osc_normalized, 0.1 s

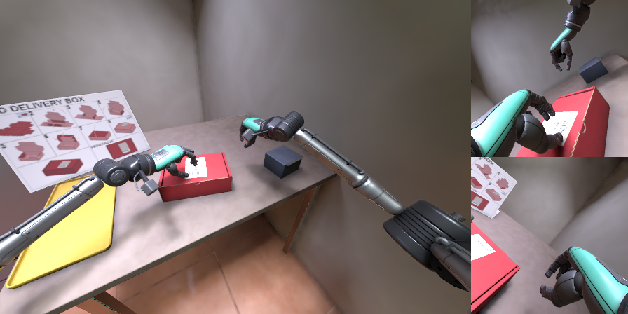R 670 -149 976, 41 13 -90, 86 27 43, 6, tips 15 31 124, 16 62 125, 6 44 74, -10 40 66, -21 39 60. L 609 57 923, 39 -40 -83, -58 60 -56, 32, tips 18 -20 126, 23 -67 126, 7 -67 126, -10 -40 66, -21 -39 60. Base. Head -10 26. Camera 166 -16 1271, 80 -16 -58, -17 -98 3

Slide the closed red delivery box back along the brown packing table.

[0.000, 0.000, 0.000, 0.000, 0.000, 0.000, 0.86, 0.000, 0.000, 0.000, 0.000, 0.000, 0.000, 0.000, 0.000, 0.000, 0.000, 0.000, 0.000, 0.000, 0.000, 0.000, 0.028, 0.059, 0.038, 0.066, 0.060, 0.001, 0.21, -0.003, -0.019, 0.001, 0.000, 0.000, 0.000, 0.000, 0.000, 0.000, 0.000, 0.000, 0.000, 0.000, 0.000, 0.000, 0.000, 0.000, 0.000, 0.000, 0.000]
